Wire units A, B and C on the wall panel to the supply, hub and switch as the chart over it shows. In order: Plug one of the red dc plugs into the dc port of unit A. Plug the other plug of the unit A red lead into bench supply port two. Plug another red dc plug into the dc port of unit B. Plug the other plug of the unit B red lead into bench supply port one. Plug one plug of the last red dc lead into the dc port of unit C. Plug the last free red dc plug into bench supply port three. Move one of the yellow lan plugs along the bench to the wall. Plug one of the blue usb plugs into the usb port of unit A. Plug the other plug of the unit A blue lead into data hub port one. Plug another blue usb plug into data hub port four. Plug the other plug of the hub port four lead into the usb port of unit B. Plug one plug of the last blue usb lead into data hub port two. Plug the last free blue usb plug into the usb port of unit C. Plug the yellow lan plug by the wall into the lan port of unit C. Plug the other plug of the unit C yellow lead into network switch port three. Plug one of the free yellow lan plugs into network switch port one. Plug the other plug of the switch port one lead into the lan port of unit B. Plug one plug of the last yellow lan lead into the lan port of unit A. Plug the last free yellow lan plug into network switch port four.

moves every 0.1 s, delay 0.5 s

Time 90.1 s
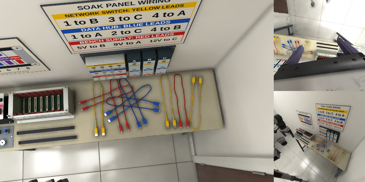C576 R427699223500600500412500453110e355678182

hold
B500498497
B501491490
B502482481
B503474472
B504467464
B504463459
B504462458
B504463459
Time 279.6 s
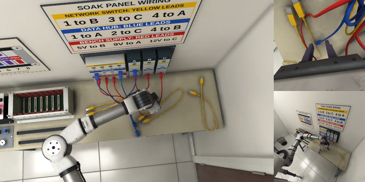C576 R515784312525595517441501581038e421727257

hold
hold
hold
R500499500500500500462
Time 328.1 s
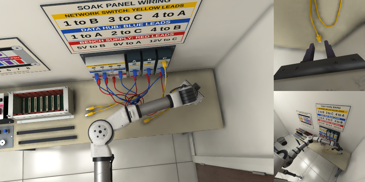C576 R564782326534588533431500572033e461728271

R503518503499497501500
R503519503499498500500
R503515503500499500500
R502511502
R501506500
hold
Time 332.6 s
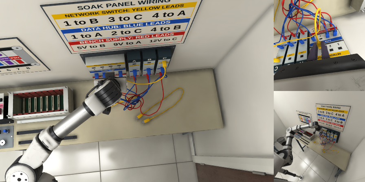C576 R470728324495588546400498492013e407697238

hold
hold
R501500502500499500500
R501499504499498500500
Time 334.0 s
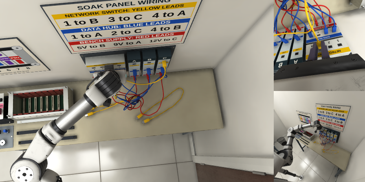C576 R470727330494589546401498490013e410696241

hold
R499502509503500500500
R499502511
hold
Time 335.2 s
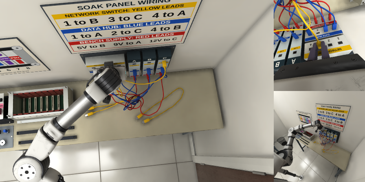C576 R469728333494588547400498490013e411698243

R500500498499500500509
hold
R500500498
hold
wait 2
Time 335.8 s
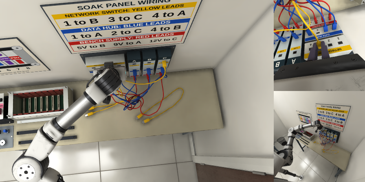C576 R469728333494588547400498490013e411698243

hold
R501497497
R501492493500499500500
R500485488500498500500
R499480483499495500500
R493483476497485499500
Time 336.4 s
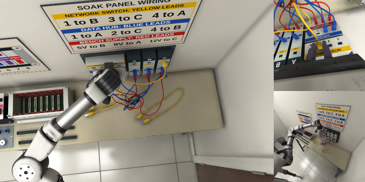C576 R469728332494588546400498490022e411697242

R486490472496475498500
R480502468495464497500
R475514466494457497500
R473528467494454496500
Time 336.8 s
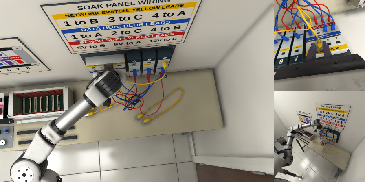C576 R469723329493588546401498488022e410696241

R473538470495454495500
R474548474497457494500
R476554478498460494500
R478559483498464495500
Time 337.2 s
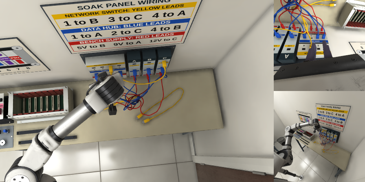C576 R463721317479591535413499450022e410689237

R481561486499468495500
R483562489500472496500
R485561492500475496500e486533498
R488555495500480497500e489531499
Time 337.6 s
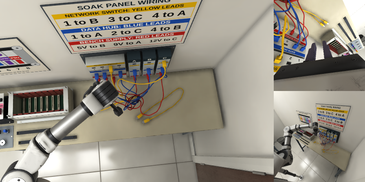C576 R452738305470595513460500408022e406690234

R491547497501486498500e492526499
R494532498501493499500
R497518499
R499507500500499500500
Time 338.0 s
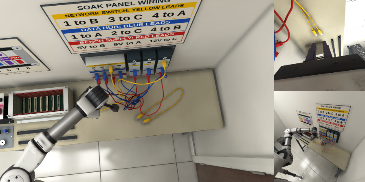C576 R444763299474597499504500400022e400701232

hold
hold
hold
R499507501500501503500
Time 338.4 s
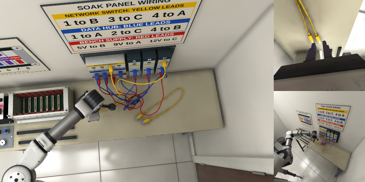C576 R440781298477597495521500402022e396711232

R499515502499501505500
R499521501499500505500
R498521501499500504500
R498517500500500502500
R499513500
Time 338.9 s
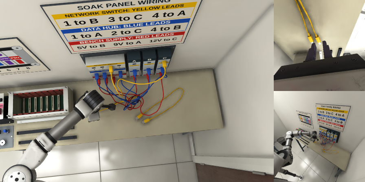C576 R440782298477597495522500402022e396712232

hold
R499503500
R500500500
hold
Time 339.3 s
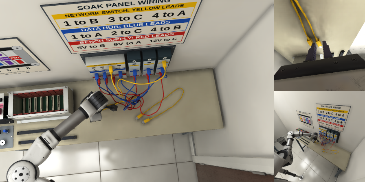C576 R440789298471595493521500402022e398715235

R500500500500500500478
hold
hold
hold
hold
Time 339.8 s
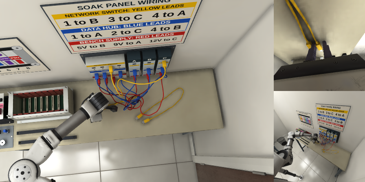C576 R439793298471595494521500402022e398716235

hold
hold
hold
R500495500
R500489500501501501500
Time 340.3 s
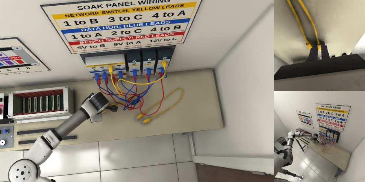C576 R439793298471595494521500402012e398716235

R502482501505505501500
R504478501509510501500
R506475503517518501500
R508474505523525500500
R509469508527529498500e474495452
R510463509529531494500
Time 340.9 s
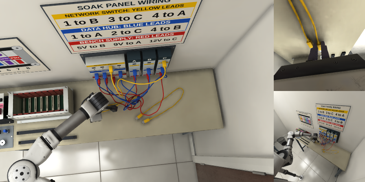C576 R439790298470595495520502402012e398715235

R510456511528531491500
R510450511527532488500
R510448513525532485500
R510447513524532482500
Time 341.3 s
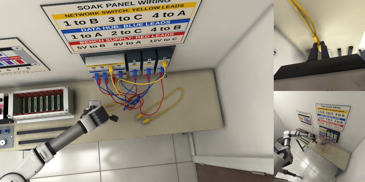C576 R442779300473592529492527404012e393709226

R508450515521530480500e493544472
R507453516518529479500e498561492
R508458517516529477500e508581519
R509462518514531474500e519587540
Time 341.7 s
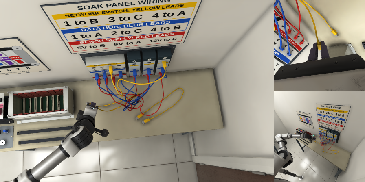C576 R447761304507574567461564434012e382713201

R509470519511531473500
R509479520508529474500
R507488520505522480500
R505494521503514487500
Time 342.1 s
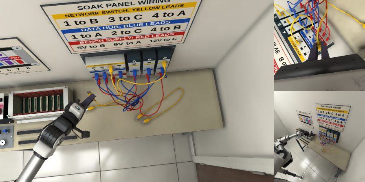C576 R450740310555545571463589473012e379731188

R502497517501507493500
R500500513
R499500507
hold
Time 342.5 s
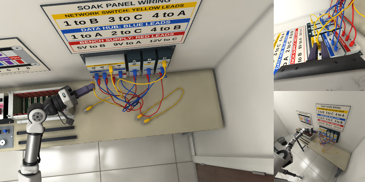C576 R453728318589509544492600496012e389760207

hold
R500500503
R500499506500499501500
R500499507
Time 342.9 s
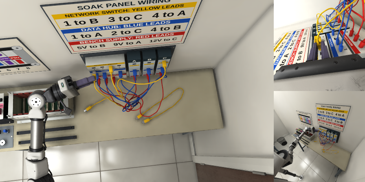C576 R454727325593500536500600498012e395763220

R499499506
R499500507
R499500508
R499500509500499500500
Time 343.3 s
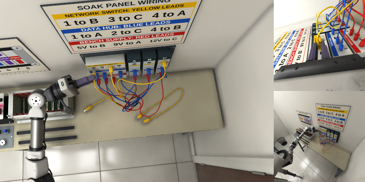C576 R454727326593501536500600498012e396762220

R500500510500498500500
R500500511
R500500512500497500500
hold
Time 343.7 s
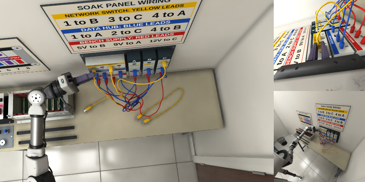C576 R454727328593501537499600498012e396761222

hold
R500500510500497499500
R500500512
R500500512500496499500
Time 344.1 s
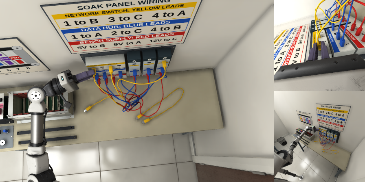C576 R453727331593502537499600498012e397760224

hold
R500500507500498499500
R500500502500500499500
R501500500
R501500499
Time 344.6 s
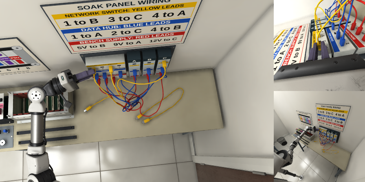C576 R453727331593502538499600498012e397760225

R501500499500501500500
R501500499500501500500
hold
hold
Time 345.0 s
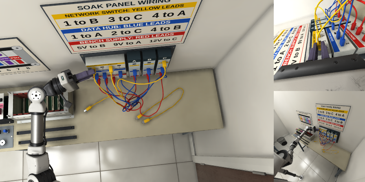C576 R453727331593502538499600498012e397760225

R501500499500501500510
R501500499500501500509
hold
hold
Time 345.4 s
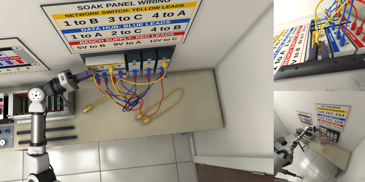C576 R453727331592501538499600499012e397760225

hold
hold
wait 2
R496500497
R492499494
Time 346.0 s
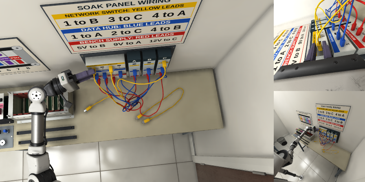C576 R454727331593501537499600499021e397760225

R486496491e493496490
R483491488
R483483488500498502500
R487476488499496504522
R492477485498489511500
R495484482496482519500
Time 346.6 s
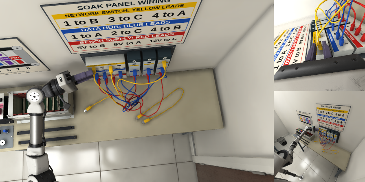C576 R452727329593501537500600499021e397761224

R496494478493475525500
R497505476491471529500
R498516475488470530500e484420448
R498523476484469529500e498422470
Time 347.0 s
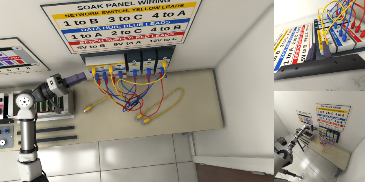C576 R445719324591505541495600498021e392756219

R497531479481468528500e510418489
R496538481479468526500e520421511
R496547484476469524500e521451539
R496554488475470521500e521481562
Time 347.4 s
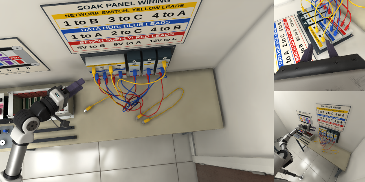C576 R444719315562540568463591480043e381734199

R496560492475472517500e522498569
R497562495476474514500e527502569
R497563499477477511500e529508564
R497562504479481508500e529516557
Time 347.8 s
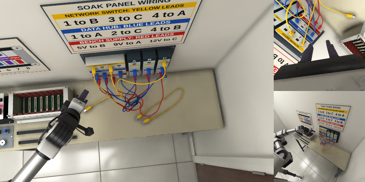C576 R443733306507574567450561438043e383701192

R497556506483485505500e522524544
R497547506488490503500e519517532
R497532504494495502500
R497518502498498501500
